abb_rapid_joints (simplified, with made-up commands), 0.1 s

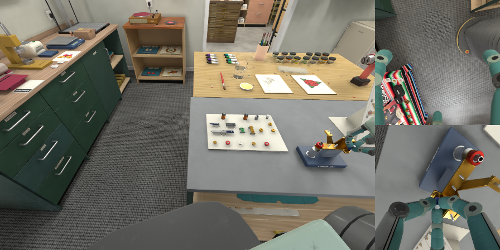R joints 138 114 -113 94 118 -127 46, 243 -691 118, 17 -6 -98, 92 -34 19, 5, tips 0 -11 146, 9 5 146, -9 4 146. L joints 3 135 5 100 -79 109 -115, 335 443 397, 0 0 -100, 0 -100 0, 142, tips 0 82 147, 71 -41 147, -71 -41 147. Torso joints 408. Base. Head -18 45. Camera 99 -26 565, 67 -22 -71, -31 -95 0
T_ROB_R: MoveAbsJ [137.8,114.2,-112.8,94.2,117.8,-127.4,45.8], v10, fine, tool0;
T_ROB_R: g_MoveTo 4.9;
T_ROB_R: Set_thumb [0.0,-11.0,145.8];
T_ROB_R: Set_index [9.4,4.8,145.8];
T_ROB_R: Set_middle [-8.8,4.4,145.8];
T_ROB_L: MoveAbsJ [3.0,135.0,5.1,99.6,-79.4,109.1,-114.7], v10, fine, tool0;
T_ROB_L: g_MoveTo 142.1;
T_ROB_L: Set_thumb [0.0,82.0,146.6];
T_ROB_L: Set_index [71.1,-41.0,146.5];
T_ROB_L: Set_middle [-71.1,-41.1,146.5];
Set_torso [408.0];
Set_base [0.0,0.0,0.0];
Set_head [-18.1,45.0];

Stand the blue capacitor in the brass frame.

T_ROB_R: MoveAbsJ [138.0,114.3,-114.2,93.9,117.0,-126.3,45.1], v60, fine, tool0;
T_ROB_R: g_MoveTo 0.0;
T_ROB_R: Set_thumb [0.0,-2.9,141.9];
T_ROB_R: Set_index [1.0,-2.0,140.6];
T_ROB_R: Set_middle [1.0,0.2,140.2];
T_ROB_L: MoveAbsJ [2.9,135.0,5.1,99.6,-79.4,109.1,-114.7], v10, fine, tool0;
Set_base [0.1,0.1,0.0];
Set_head [-18.0,45.0];
